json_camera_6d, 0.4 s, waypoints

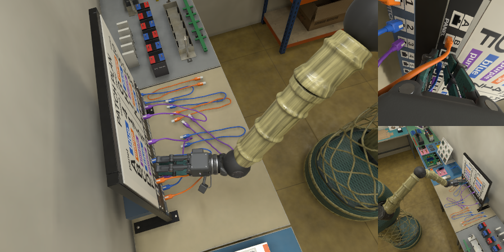R -82 127 785, -99 5 11, -12 -46 -88, 25. Base. Camera 1757, -12 -46 -88
{"arm": {"position": [-0.082, 0.127, 0.785], "rotation": [-0.007, 0.888, -0.460, -0.124, -0.457, -0.881], "gripper": 0.025}, "base": [0.000, 0.000, 0.000]}

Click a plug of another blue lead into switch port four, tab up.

{"arm": {"position": [0.040, 0.089, 0.772], "rotation": [-0.060, 0.753, -0.655, -0.198, -0.652, -0.732], "gripper": 0.025}, "base": [0.000, 0.000, 0.000]}
